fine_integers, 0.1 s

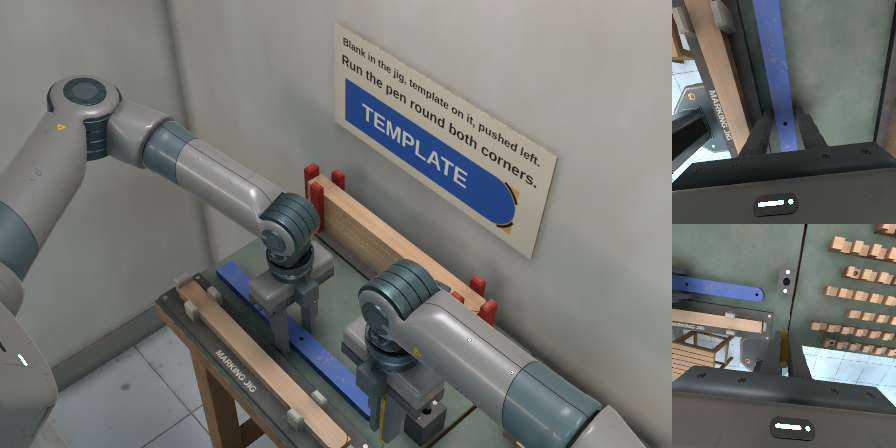R 480 -57 935, -3 0 -100, 0 -100 0, 12. L 538 205 815, 0 1 -100, 100 1 0, 44. Base. Camera 86 -416 1861, 46 52 -72, 75 -66 -1
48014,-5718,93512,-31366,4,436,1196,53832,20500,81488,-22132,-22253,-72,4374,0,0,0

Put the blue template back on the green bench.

48036,-5710,93504,-31364,4,437,32,53862,20477,82232,-22142,-22258,-61,4374,2,-1,2
